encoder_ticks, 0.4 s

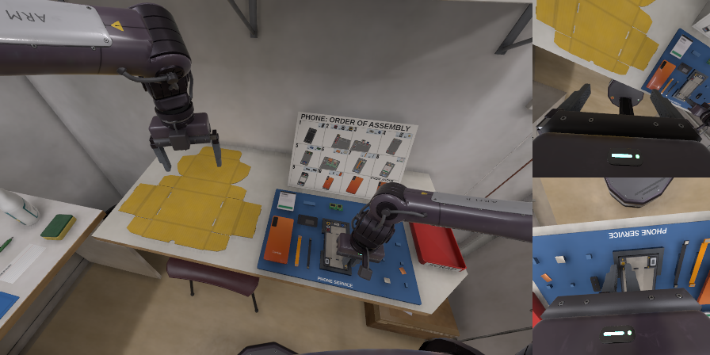R joints 74 69 -106 114 -63 -18 152, 357 -296 44, 0 0 -100, 34 94 0, 13. L joints 133 15 -131 88 -64 42 157, 536 111 339, 0 0 -100, 0 -100 0, 110. Torso joints 853. Base. Camera 135 -12 703, 67 -9 -74, -13 -99 0
2892,2828,839,3345,1330,1847,3777,13,3560,2223,554,3047,1317,2524,3832,110,853,0,0,2048

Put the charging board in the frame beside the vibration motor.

2911,2866,867,3219,1321,1931,3631,17,3560,2222,554,3046,1317,2525,3832,110,853,0,0,2048
